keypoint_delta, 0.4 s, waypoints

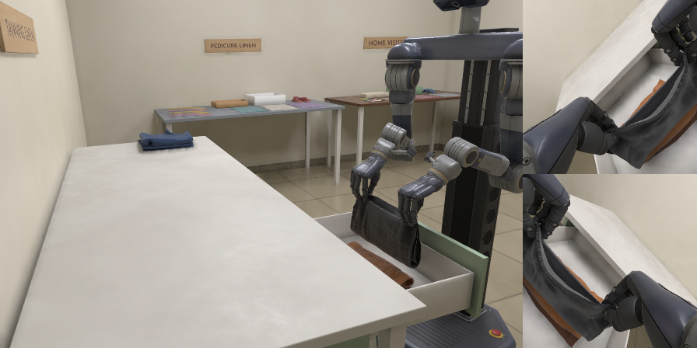R 330 467 1268, -12 99 -5, -81 -13 -58, 0, tips 13 36 124, 21 51 126, 3 52 127, -13 49 122, -27 49 109. L 406 466 1079, -12 99 -5, 98 12 16, 0, tips 17 -38 124, 21 -53 126, 3 -50 126, -13 -47 122, -27 -49 109. Base. Camera 1301, -1 28 96, 100 3 0

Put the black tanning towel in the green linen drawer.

R493562497509501503515504509t508542476i496474486m502485491r501499499l500500500 L488563494513500506512502507t505458475i497527486m502514492r500500500l500500500 B500500500
